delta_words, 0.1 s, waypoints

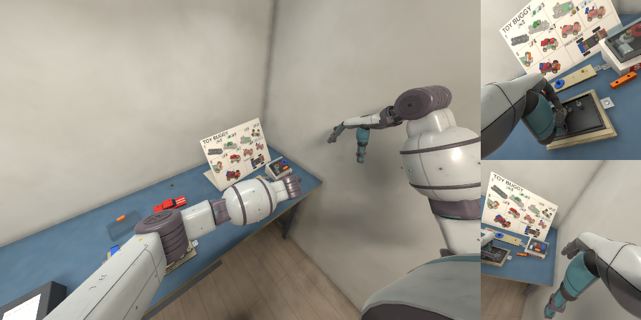R 423 376 529, 0 100 0, -33 0 94, 119, tips 21 -14 152, 30 130 154, 6 130 155. L 104 683 507, -5 100 4, 73 7 -68, 0, tips 24 -43 133, 27 -71 136, 9 -55 84. Base. Camera 708, 0 64 77, 100 0 0

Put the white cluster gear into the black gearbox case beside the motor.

R right 0 L right 0 open 1t500501500i500499500m500501501 B500500500
